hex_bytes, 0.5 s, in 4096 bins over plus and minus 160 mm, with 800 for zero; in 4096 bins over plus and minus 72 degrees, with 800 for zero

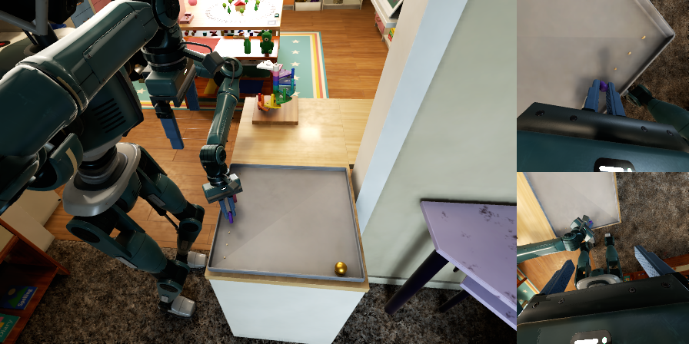R -157 332 443, 0 100 0, -10 0 -100, 110. L -126 751 513, 15 93 -34, -91 -1 -42, 14. Base. Camera 801, -3 74 68, 100 4 0

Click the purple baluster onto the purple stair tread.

80080080080080080000085E803712800800800FED800800800
